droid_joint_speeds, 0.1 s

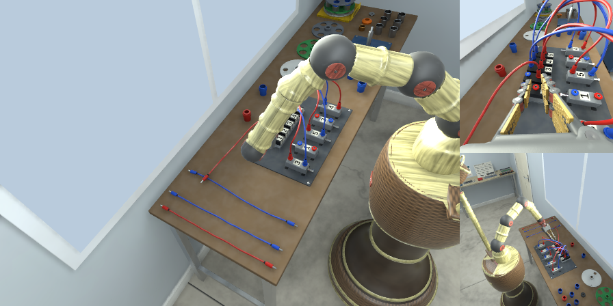R joints -14 46 17 92 -62 67 -27, 609 -88 974, -2 -84 -54, -100 3 0, 23. Torso joints 325. Base. Camera 378 822 2012, 27 -57 -78, -95 -30 -11

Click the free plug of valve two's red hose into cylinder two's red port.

[0.15, 0.21, -0.41, -0.60, 1.23, -0.09, -1.10, 0.82, 0.000, 0.000, 0.000, 0.00]
